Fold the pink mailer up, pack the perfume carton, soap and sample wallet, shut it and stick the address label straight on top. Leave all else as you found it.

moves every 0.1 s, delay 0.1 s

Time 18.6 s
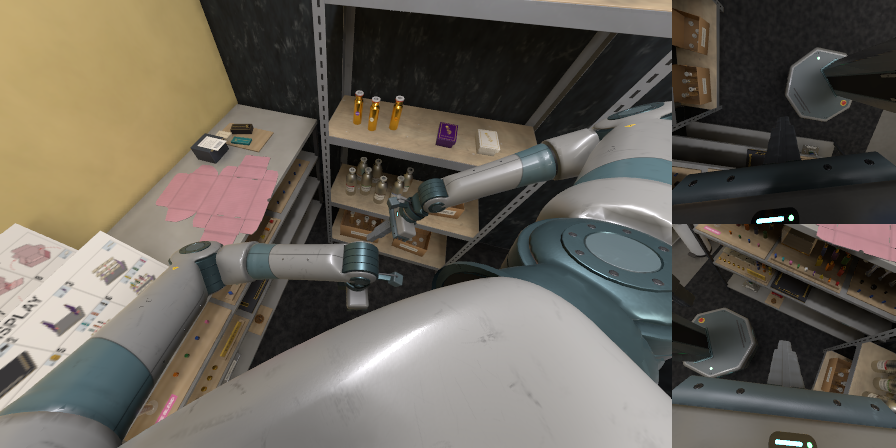C557 R530670342450587500500500600000e632564333 L514672293500600500500500400000e430615293 E474557

hold
hold
hold
R500501499
R500501500 L499501498
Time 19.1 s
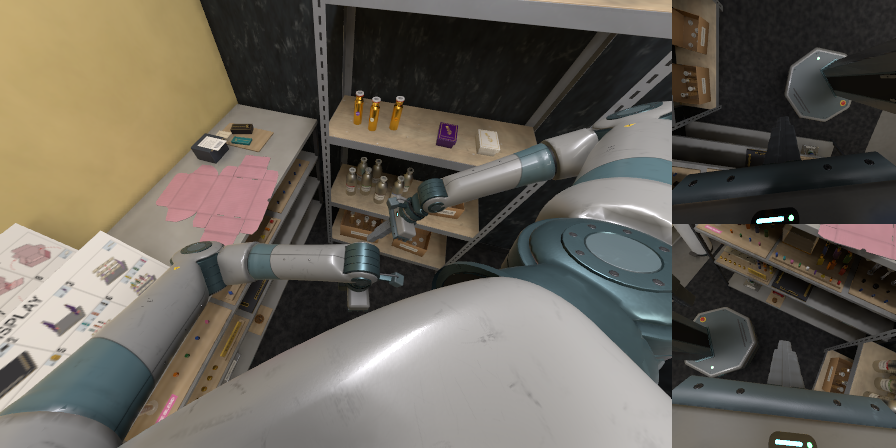C557 R530671342450587500500500600000e632564333 L514672293500600500500500400000e430615293 E474557

hold
hold
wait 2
B501499504
B503498513
L499501499 B506496523
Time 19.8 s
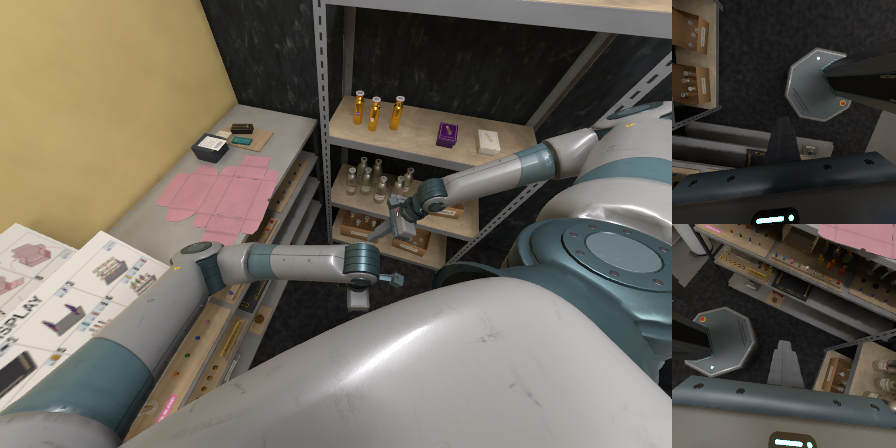C557 R530671343450587500500500600000e631563334 L514672293500600500500500400000e429615293 E474557

B508495532
B510494541
B513493550
B515491558
B516490565
